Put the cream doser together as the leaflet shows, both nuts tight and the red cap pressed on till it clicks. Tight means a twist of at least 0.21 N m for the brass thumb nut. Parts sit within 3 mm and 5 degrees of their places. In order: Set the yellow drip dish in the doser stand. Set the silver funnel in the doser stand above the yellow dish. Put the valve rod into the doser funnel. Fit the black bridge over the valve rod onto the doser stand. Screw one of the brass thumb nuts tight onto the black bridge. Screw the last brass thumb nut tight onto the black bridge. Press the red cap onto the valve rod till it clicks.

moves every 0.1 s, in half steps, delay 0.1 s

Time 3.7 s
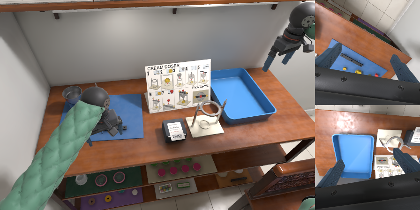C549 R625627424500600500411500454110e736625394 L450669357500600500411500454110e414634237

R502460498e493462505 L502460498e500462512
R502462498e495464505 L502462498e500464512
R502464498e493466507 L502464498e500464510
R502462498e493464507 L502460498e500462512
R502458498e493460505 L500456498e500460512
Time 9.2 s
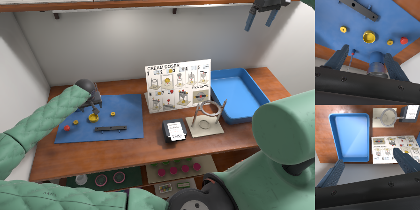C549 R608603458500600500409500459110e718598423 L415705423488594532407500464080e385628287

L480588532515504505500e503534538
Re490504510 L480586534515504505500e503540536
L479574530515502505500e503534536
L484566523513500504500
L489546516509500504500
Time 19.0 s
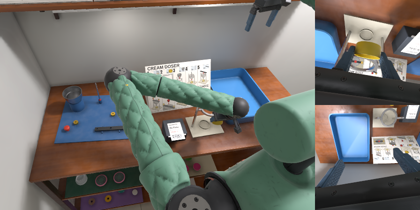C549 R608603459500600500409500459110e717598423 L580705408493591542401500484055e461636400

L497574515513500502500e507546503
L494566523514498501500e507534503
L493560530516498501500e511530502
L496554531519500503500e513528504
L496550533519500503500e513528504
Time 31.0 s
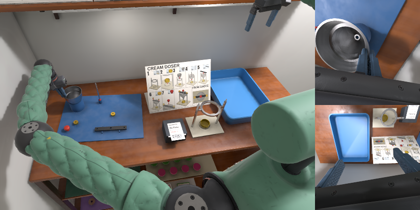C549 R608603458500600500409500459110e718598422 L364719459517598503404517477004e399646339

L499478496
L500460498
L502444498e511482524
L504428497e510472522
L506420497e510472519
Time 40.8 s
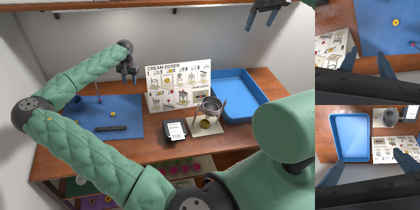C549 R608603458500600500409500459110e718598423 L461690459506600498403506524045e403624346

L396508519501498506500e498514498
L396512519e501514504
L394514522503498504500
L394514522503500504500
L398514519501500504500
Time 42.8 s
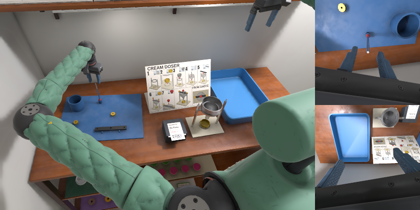C549 R608603458500600500409500459110e718598423 L410702472500600500403500523045e402630345

L498540500
L498536498e512522522
L499538496e510522522
L499538496e512524522
L499540496
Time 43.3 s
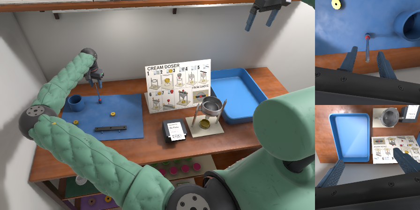C549 R608603458500600500409500459110e719597422 L410713473500600500403500523045e403635347

L500534500
L500532498
L499524496
L499514496
hold
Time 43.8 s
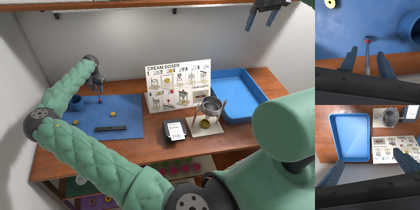C549 R608603459500600500409500459110e718598423 L410722473500600500403500523045e403640348

hold
L500498498500500500460
L499498496500500500460
L499498496500500500460
L500496498500498500460
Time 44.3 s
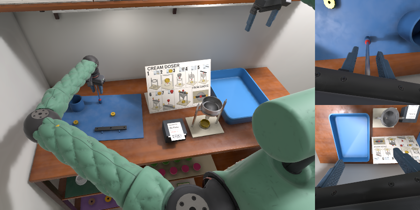C549 R608603458500600500409500459110e718598423 L410723473500600500403500523041e404641348

hold
hold
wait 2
L499490496
L499478496
L499460496
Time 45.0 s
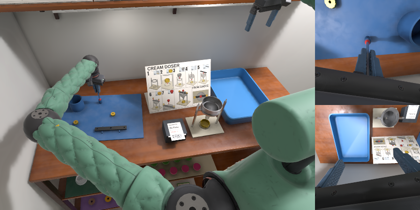C549 R608603458500600500409500459110e718598423 L410722473500600499402500522008e404640348

L501446496e506480513
L511436494
L527434491
L548440485
L568446481
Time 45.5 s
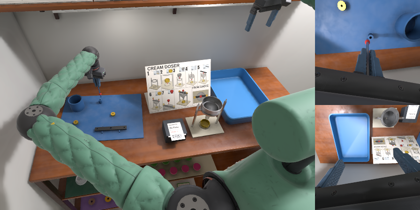C549 R608603458500600500409500459110e718598422 L415707472500600500402500522008e402634346

L583450476e505480507
L591454475e508476511
L593454475e511478516
L595456474e511484516
L593456475e512488518
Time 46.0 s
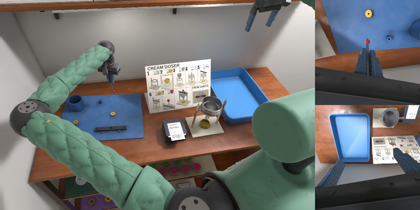C549 R608603458500600500409500459110e718598423 L438695466500600500402500522008e402626344

L597454474e514484522
L595456474e517482523
L593454475e519480527
L593454475e519482527
L593454475e522480530
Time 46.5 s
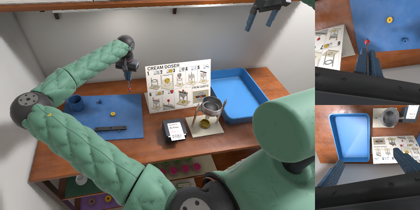C549 R608603458500600500409500459110e718598423 L464683459500600500402500522008e404619347

L595454474
L593456473
L595454472
L593454475e534476540
L595456474e536474542
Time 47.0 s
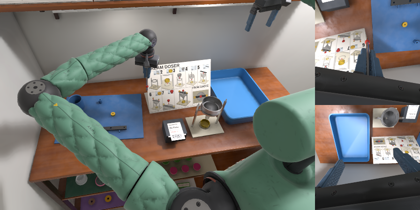C549 R608603458500600500409500459110e718598423 L490671453500600500402500522008e410613353

L595458474e539478544
L596464472e541482545
L598472471e543484547
L600484471e548488552
L601492473e551492554
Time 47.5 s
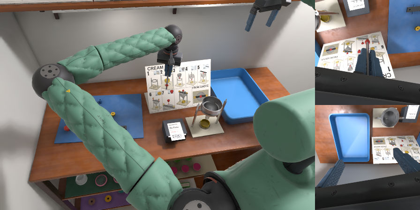C549 R608603458500600500409500459110e718598423 L514663447500600500402500522008e419605363

L603496473
L600496471
L602496471
L600496471e565492553
L602498471e571490554
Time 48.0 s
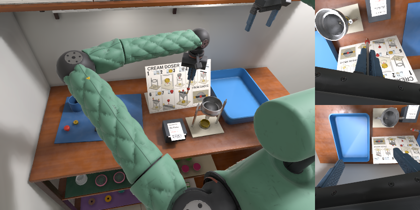C549 R608603459500600500409500459110e718598423 L545662440500600499402500522008e433601376

L602498471e573496554
L598502471e573500552
L589506473
L567516479
L548526485
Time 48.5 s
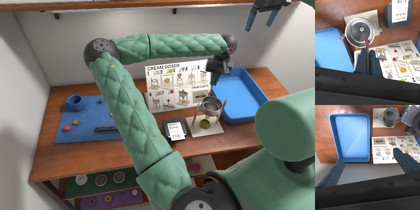C549 R608603459500600500409500459110e718597423 L571664433500600499402500522008e452597388

L525526491
L509520494
L499510496
hold
L499496496
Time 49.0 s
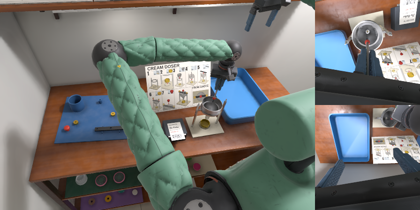C549 R608603459500600500409500459110e717597423 L576670432500600499402500522008e457601392

hold
L499498496
L497508496
L497522496
L500544498e510526512
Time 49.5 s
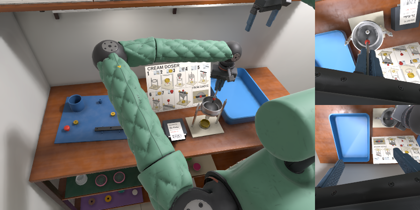C549 R608603458500600500409500459110e718597423 L576672431500600499402500522008e457601393

L499564496
L499574496
L499576496
L499568496
L501554496
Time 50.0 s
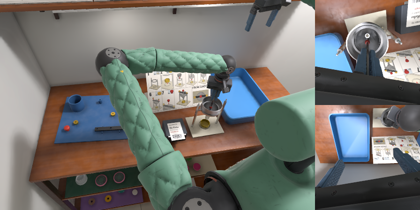C549 R608603459500600500409500459110e718597423 L576688432500600499402500522008e457610395

L499532496e508524509
L499516496e509510506
L499504496e507508505
Le507510505
hold
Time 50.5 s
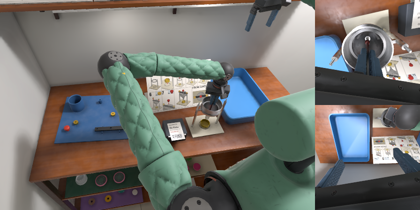C549 R608603458500600500409500459110e718597423 L576698431500600500402500522008e458614397

hold
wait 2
L498500498
L498502498
L499506496
L499506496
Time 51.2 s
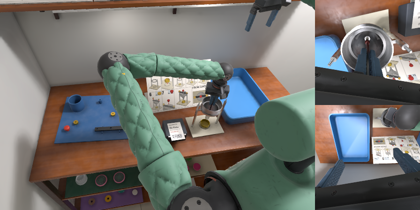C549 R608603458500600500409500459110e718597423 L576698432500600499402500522008e458615397

L500506498
L500502498
hold
hold
L499502496
L499508496
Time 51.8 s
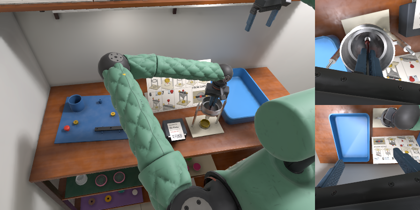C549 R608603458500600500409500459110e718597423 L576700431500600499402500522008e458616397

L500516498
L498520498
L497518496
L499510496502500500521
L500504498
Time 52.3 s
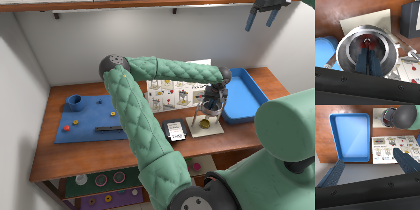C549 R608603458500600500409500459110e718597423 L576704431500600499402500522008e458619397

hold
hold
hold
hold
L499488496
L499474496
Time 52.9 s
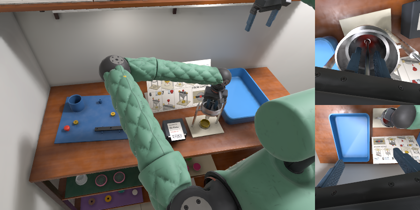C549 R608603458500600500409500459110e718597423 L576706432500600500403500522029e458620398

L499454496
L499436496500500500528
L499420496e501464494
L497410496e502454491
L491408498500504500500
